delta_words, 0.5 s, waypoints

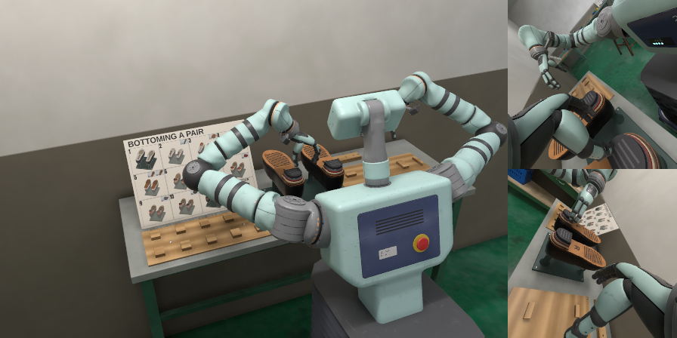R 396 686 1357, 0 100 0, -97 0 26, 81, tips 12 -10 103, 18 88 104, 3 89 105. L 138 708 1230, 0 100 0, -95 0 -32, 49, tips 13 -8 104, 17 -70 105, 3 -70 105. Base. Camera 913, -2 51 86, 100 4 0

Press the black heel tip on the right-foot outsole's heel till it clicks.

R right 0t500500500m500500500 L right 73 away 19 ccw 1 close 16t500492500i500510500m500510500 B500500500
